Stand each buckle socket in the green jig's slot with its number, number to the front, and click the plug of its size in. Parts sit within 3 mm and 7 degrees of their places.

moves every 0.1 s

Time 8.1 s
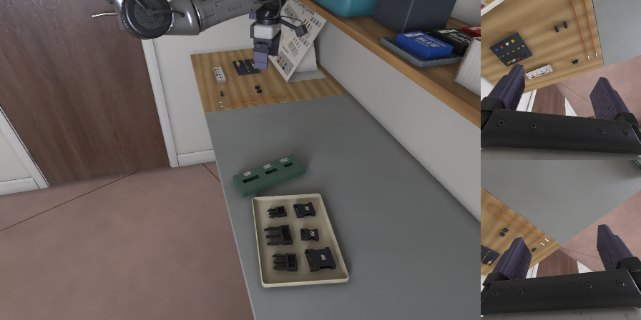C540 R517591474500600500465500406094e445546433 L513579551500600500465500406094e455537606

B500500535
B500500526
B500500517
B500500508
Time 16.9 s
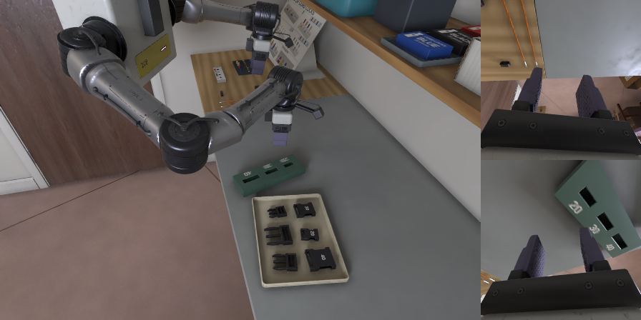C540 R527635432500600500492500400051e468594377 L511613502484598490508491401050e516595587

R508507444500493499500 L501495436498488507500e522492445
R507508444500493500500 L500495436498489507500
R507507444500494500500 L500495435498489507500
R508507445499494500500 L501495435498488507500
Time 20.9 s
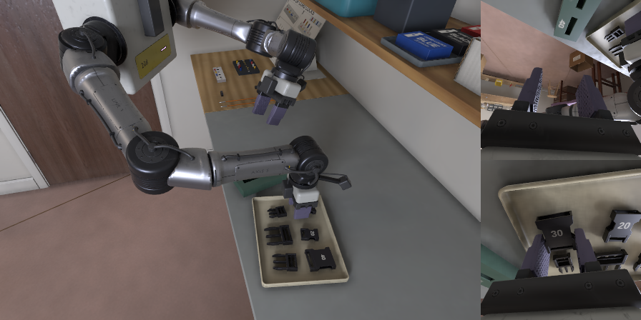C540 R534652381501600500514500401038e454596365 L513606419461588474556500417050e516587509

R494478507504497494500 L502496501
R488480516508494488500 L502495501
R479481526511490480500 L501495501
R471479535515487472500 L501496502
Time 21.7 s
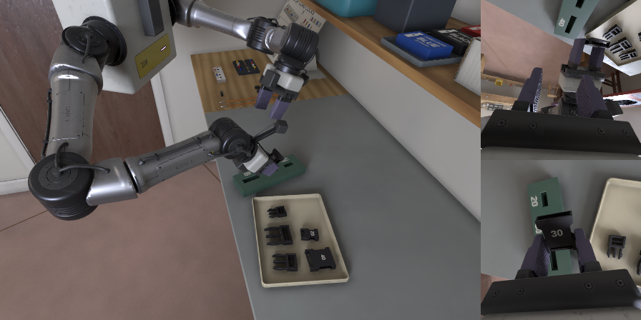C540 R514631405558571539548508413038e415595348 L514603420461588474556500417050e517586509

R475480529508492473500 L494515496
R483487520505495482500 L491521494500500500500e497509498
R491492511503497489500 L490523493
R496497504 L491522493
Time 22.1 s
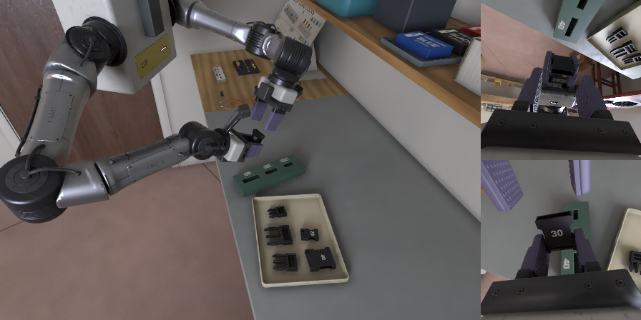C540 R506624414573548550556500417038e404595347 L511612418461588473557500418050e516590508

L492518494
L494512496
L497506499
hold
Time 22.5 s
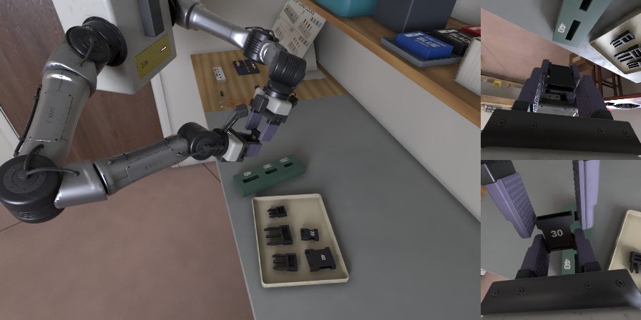C540 R505624414573547550557500418038e404595347 L508617416461588473557500418050e514593507

L501500500
hold
hold
L500500500500500500478
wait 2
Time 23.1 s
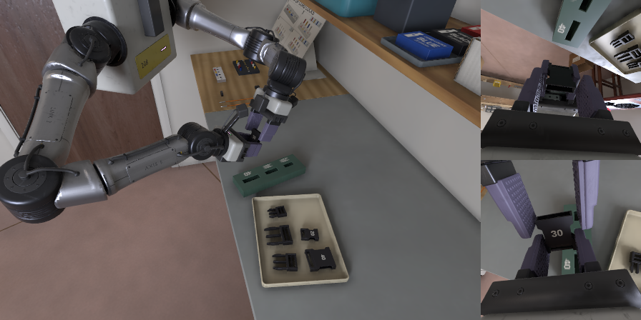C540 R506624414573547550557500418038e404595347 L508617416461588473557500418050e514593507

hold
hold
hold
hold
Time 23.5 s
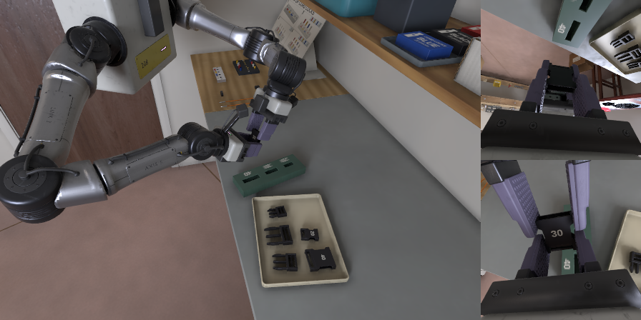C540 R506624414573547550556500417038e404595347 L508617416461588473557500418039e514593507

hold
R500500500500500500513
hold
hold
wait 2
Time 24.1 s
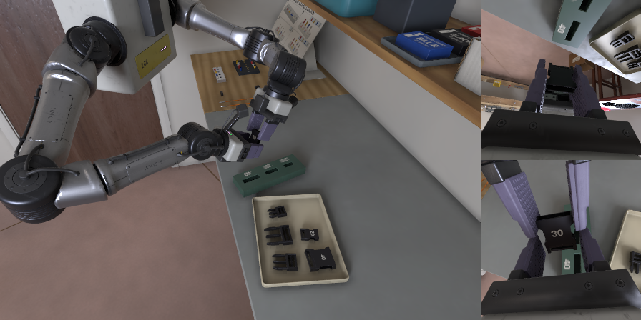C540 R506624414573547550556500417051e404595347 L508617416461588473557500418039e514593507

hold
R498498499 L500498500
R495496497 L501496501
R491494492 L502495501
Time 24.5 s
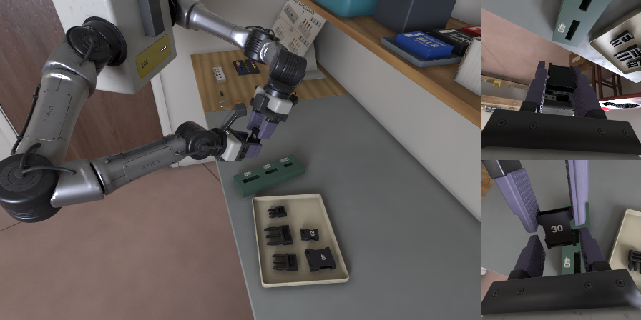C540 R504623413573547550557500418051e403594346 L508616416461588473557499418039e514593508

R487492488500500501500 L503494502500501499500
R491495482499501504511 L504496501499506497500
R502502476498502509500 L504502500497512494500
R515509468497504515500 L505507499496520490500
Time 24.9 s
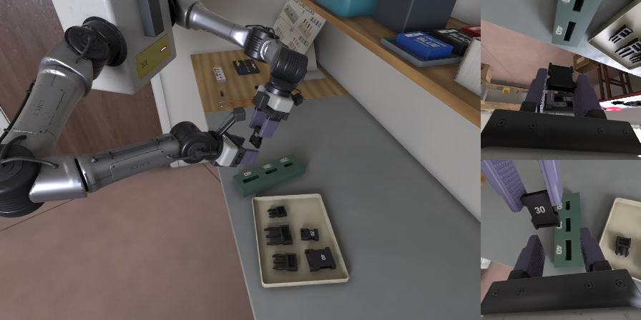C540 R503623404569555547554504416056e398588345 L510616416464590475545493411039e515591507

R523515460495505519500 L507509499495528485500
R527518454494506522500 L508510498495533483500
R528519451493507524500 L508510497495536484500
R529518450492508524500 L507510498497537484500e497489491
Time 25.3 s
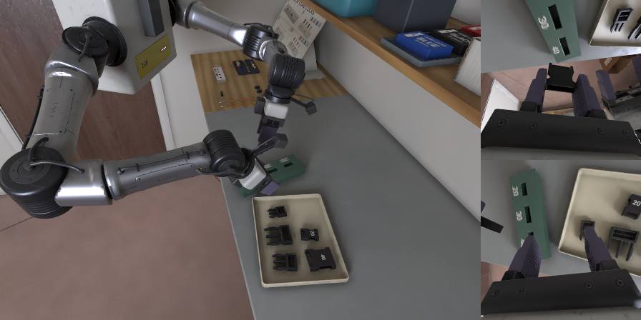C540 R515631384550579535543512411062e411590346 L513621415476596484493482402039e513589503

R529519450491509523500 L508511499498538485500e497489490
R528519449490510522500 L508510498499539486500e496490490
R528518449489511522500 L508511498501539487500
R527518450489511522500 L508510498502537488500
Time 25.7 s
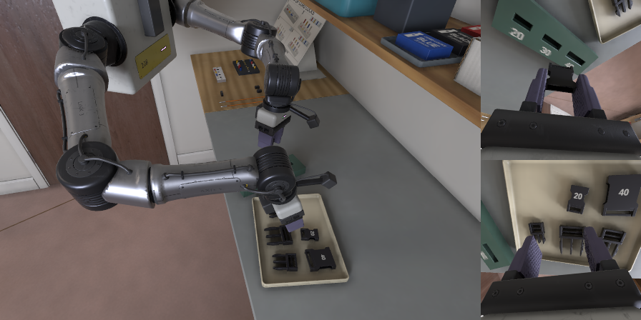C540 R527638362524596517526511404062e431592351 L517625415490599494437489423039e512584499

R527517453488510520500 L507509498502534490500
R523515459489509517500 L506510499503527492500
R517513469491507513500 L504513500503519495500
R510513479493505508500 L501516500501512497500
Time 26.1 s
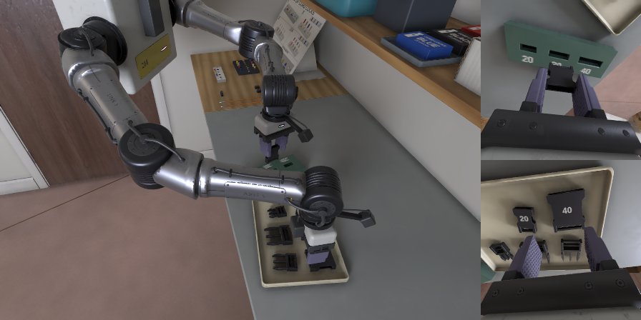C540 R536644347502600503513503401062e454590363 L519630414499600500413499451039e509584495

R505513489495502504500 L500518500
R501513496 L499517500500501500500
R500510499 L500512500
R500506498 L500506500
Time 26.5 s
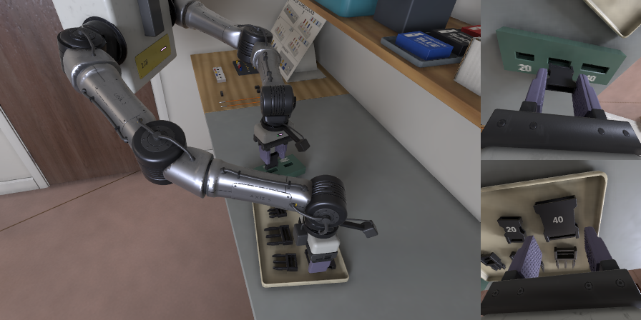C540 R537649345500600500513500401062e459591367 L519637414500600500412500453039e508587495

R501502499
hold
L500500500
hold
R500501500500501500500 L500501500
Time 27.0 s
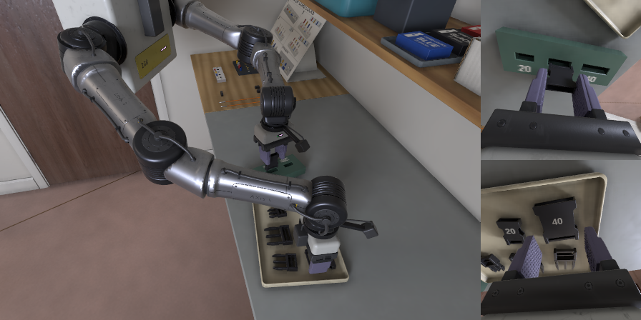C540 R537649345500600500512500401062e459592367 L519637414500600500412500453039e508587495

R500504500 L501504501500501500500
R499507500 L501506502
R499508500 L500507502500501500500
R500508500 L500506501
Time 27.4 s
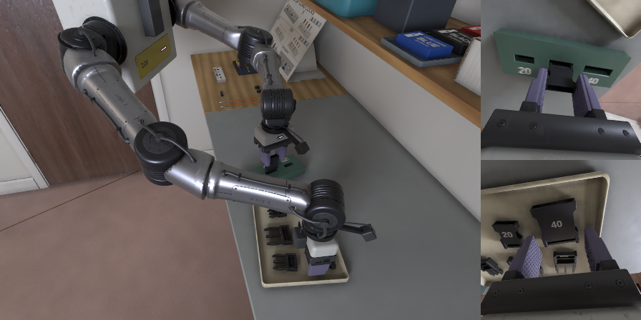C540 R537652345500600500512500401062e459593368 L519639415500600500411500454039e508589496

R501508500 L500505500
R500507500 L501505500
R500505500 L500504500
L500503500
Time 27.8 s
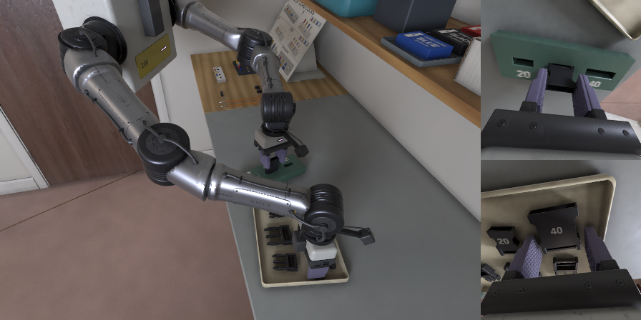C540 R537655345500600500512500401062e460594369 L519641415500600500411500455039e508590496

L500502500
R500500500
hold
hold
R500500500500500500481 L500503500e500499500
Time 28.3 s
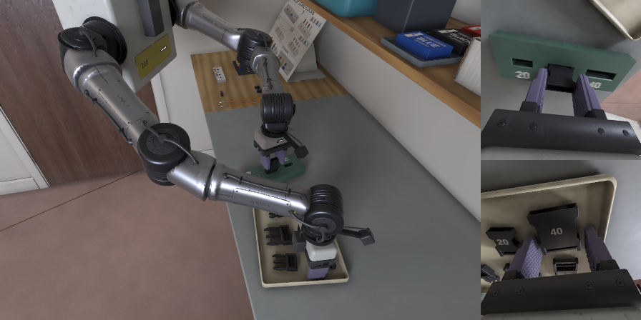C540 R537655345500600500512500401062e460594369 L519642415500600500411500455039e508590496

L500505500e500499500
L500505500
L500505500500500500510
hold
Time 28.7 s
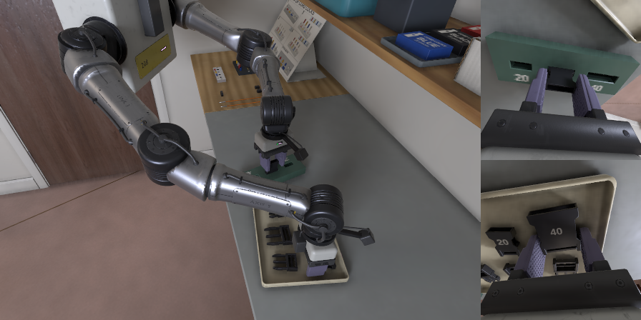C540 R537655345500600500512500401050e460594369 L519644415500600500411500455039e508591496

hold
hold
R500500500500500500493
hold
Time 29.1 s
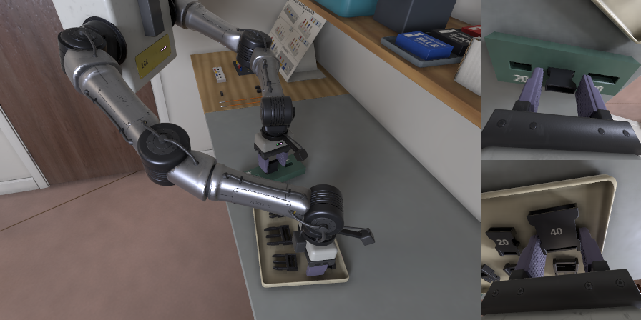C540 R537655345500600500512500401049e460594369 L519644415500600500411500455049e508591496

R500499500500500500504
R500495500 L500495500
R500489500e498493496 L500489500
R499482501e495489492 L500482499500499500500
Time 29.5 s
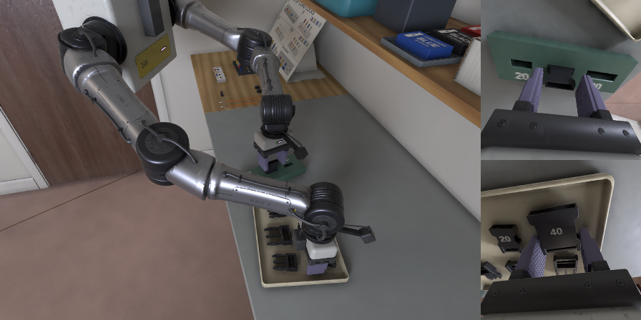C540 R537653345500600500512500401049e460593368 L519642415500600500411500455049e508590496

R498478505501499498500 L500478500499496501513
R494481515504497494500 L499479501498489503500
R489486527507495490500 L497482502498482505500
R482489539509492486500 L495483502498474507500
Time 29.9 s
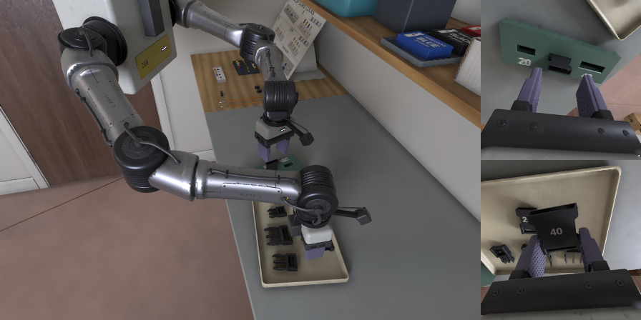C540 R534645351509600505516503401049e450591360 L519633415496600497419495441056e510587498

R479487547511490482500 L494481502498468509500
R477485552511490479500 L495480503498464511500e507500510
R477484556511490478500 L495479503499462513500e507500512
R476484559511489476500 L495478503501461514500e506500512
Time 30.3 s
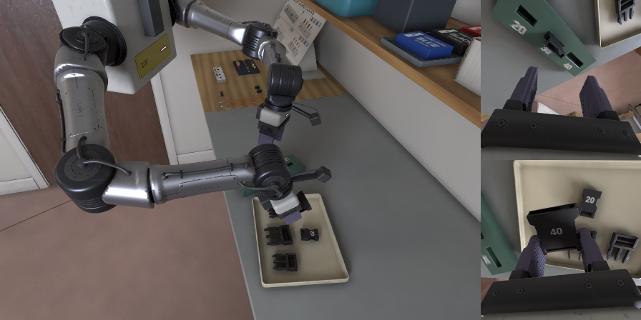C540 R524638373535591522532511406049e427593350 L516624416484598489462483409062e513587502

R475483559511489475500e456499489 L494478503502461515500e505502510
R474482558510490475500 L494477503503462516500e505502509
R474482557509491474500 L494477503505463517500e504502509
R477483553507493476500 L494480503506466516500e504500506
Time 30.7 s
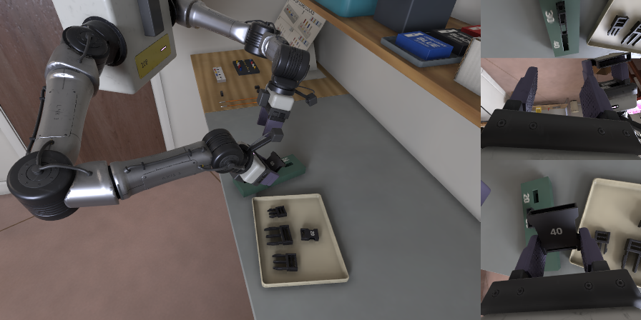C540 R513631398561568541549508413049e410593347 L514614418470593480522486403062e515587506

R480485546506494479500 L495484502506470515500
R485489534505495484500 L495492500504478512500
R490493522503497489500 L493502497503487508500
R495496510 L492511495502494504500
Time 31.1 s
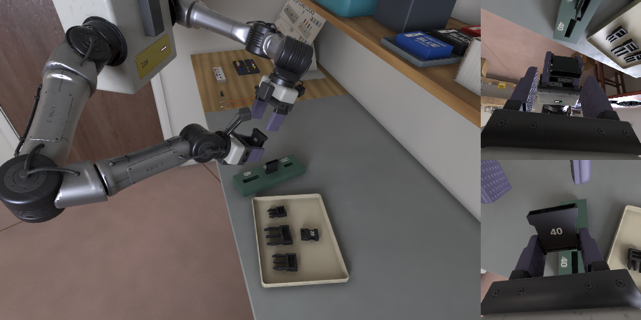C540 R506626413572549549556501417049e404595347 L511611418461588474555499416062e516589508

R498499503 L492515495
L494514496
L496509497
L498505499
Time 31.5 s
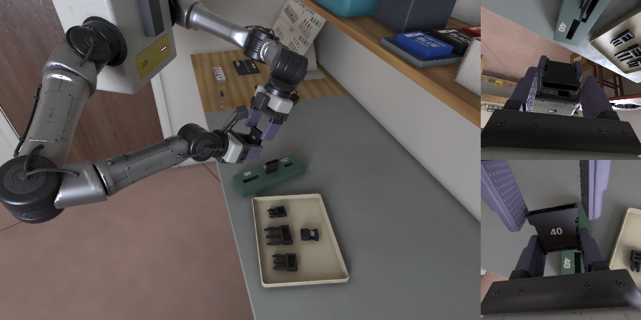C540 R505625414572548550556500417049e403595347 L508616416461588474556501417062e514592507

R501500500500500499500
hold
R500500500
L501499500500499500478
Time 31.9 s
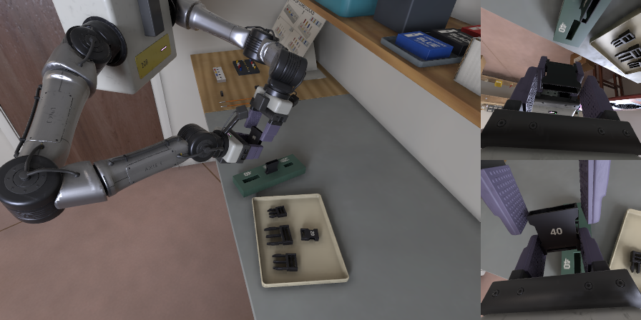C540 R505625414573547550556500417049e403596347 L508617416461588474556500417062e514593507

hold
L500500500
hold
hold
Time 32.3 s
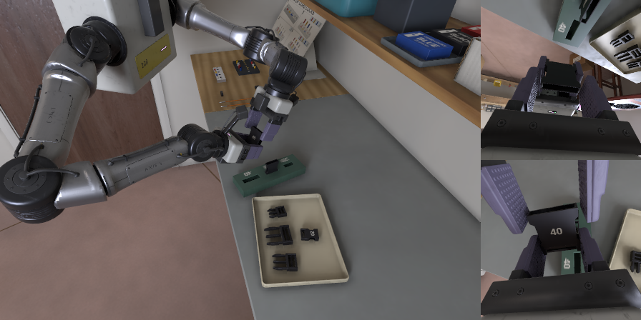C540 R505625414573547550556500417049e403595347 L508616416461588474557500418055e514593507

hold
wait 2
R500500500500500500513
hold
hold
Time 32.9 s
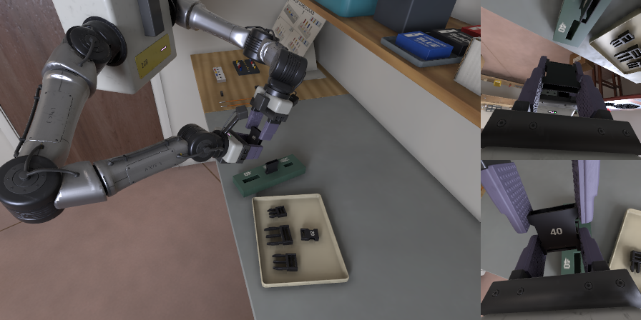C540 R505625414573547550556500417049e403596347 L508616416461588474557500418050e514593507

hold
hold
hold
hold
R497498498 L501498501
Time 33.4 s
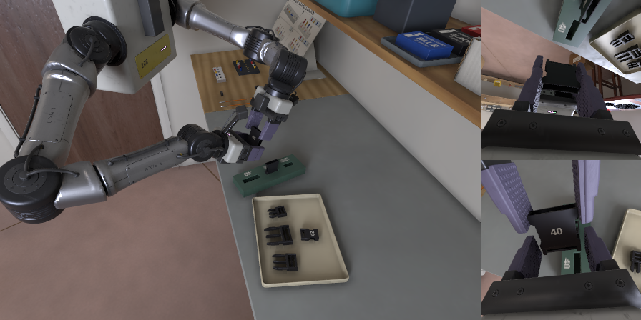C540 R505625414573547550556500417062e403596347 L508616416461588474557500418050e514593507

R493495496 L502495501
R489493491500500501500 L502494501500501499500
R486491486500500502489 L502495501499503498500
R491496480499501506500 L501499499498508496500
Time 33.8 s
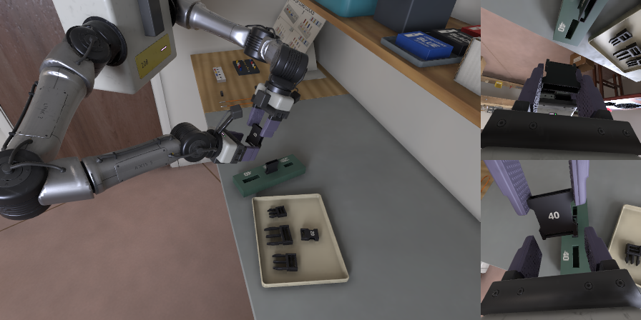C540 R501623410572548550556501417062e398590345 L509614416462589474555499417050e515591507

R499504474499503511500 L499503497497514493500
R509511466498505517500 L497507495495522489500
R514516458496507522500 L497509494494530485500
R516517453495509524500 L496510493494534483500e496490488
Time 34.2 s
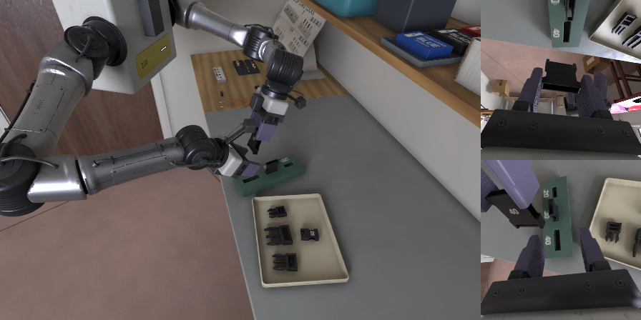C540 R504627395562566542549510413051e400587345 L508617415469593479524487404050e513590504

R515518450495510524500 L496510493495536483500
R515519449494511524500 L496511493497538485500
R516519449492512524500 L496511492498538486500
R516518449491513524500 L495511492499538486500
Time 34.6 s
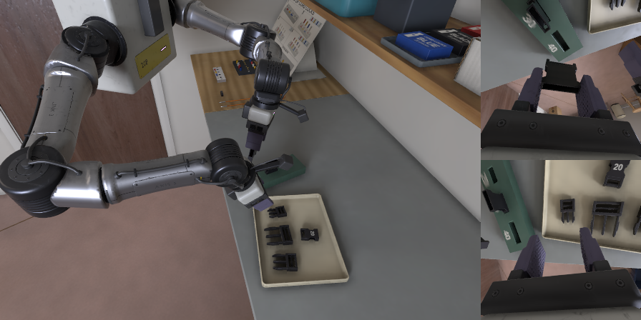C540 R511635373539588527529516406051e413590346 L506622411482598488465482408050e510586498

R516518449490513523500 L496511493501539487500
R515517450489513522500 L496510494502537489500
R514516452489513520500e544498512 L496509494503533490500e491491487
R512514461490511516500 L497511495503525492500
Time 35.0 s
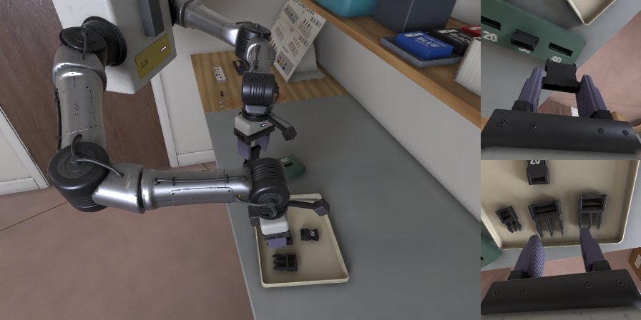C540 R517642352511599509506509401051e431591351 L505627408496600497420495440050e506583491

R509512471492508512500 L498514497502517496500
R505513483494505507500 L499517499501509498500
R502514493 L499518500
R500512498498501501500 L499515500
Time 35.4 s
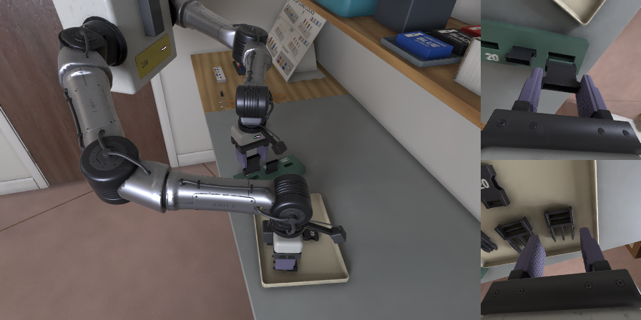C540 R520647344500600501498501400051e440592355 L504634407500600500411500454050e504585489

R500508499 L500510500
R501504500 L501505500
hold
hold
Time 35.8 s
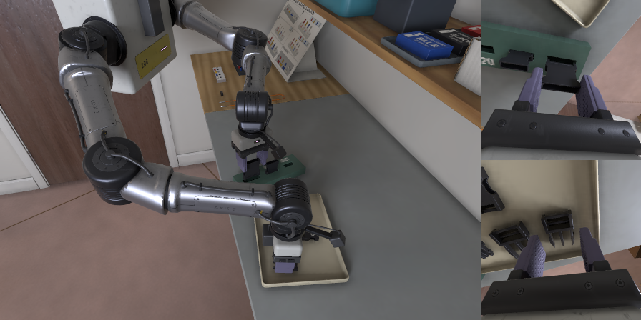C540 R520650344499600500497500400051e440593355 L504636407500600500411500454050e504587489

hold
R499503500500499499500 L499501500
R499506499 L499502500
R499508499 L499503500
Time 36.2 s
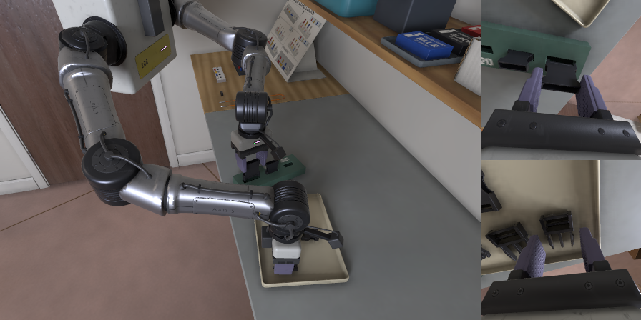C540 R520651343500600500498500400051e440593355 L504637407500600500411500454050e504587489

R500508500 L500503500
R501507501 L500504500
R501507500 L500504500
R500505500 L500504500
